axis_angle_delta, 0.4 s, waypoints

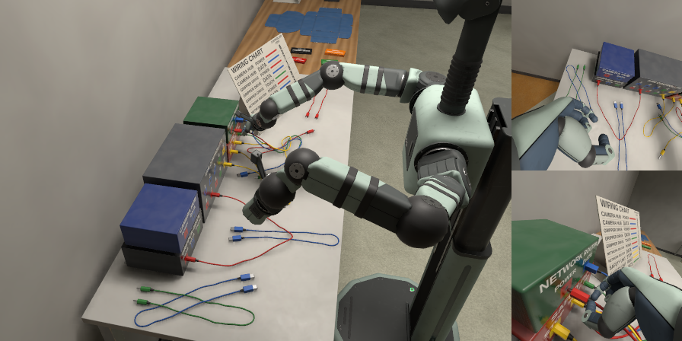R 679 -276 913, 56 -1 -83, -1 -100 0, 0, tips 15 26 91, 16 40 91, 5 37 53, -9 35 47. L 478 315 1151, -11 -84 -53, -64 -35 69, 15, tips 14 -20 90, 14 -58 92, 5 -36 62, -8 -34 55. Base. Camera 330 1032 1867, 17 -74 -65, -98 -22 -1

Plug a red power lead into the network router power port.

right position: 0.6 0.0 0.1; rotation: -0.11 -0.95 0.30 0.1; gripper: 0.0; thumb: 0.0 1.0 -0.5; index: 0.2 -1.0 -0.8; middle: 0.0 0.0 0.0; ring: 0.0 0.0 0.0
left position: 0.0 -0.1 0.0; rotation: 0.53 0.52 0.67 0.3; gripper: 1.5; thumb: 0.0 0.0 0.0; index: 0.0 0.0 -0.1; middle: 0.0 0.0 0.0; ring: 0.0 0.1 -0.1
base: 0.0 0.0 0.0
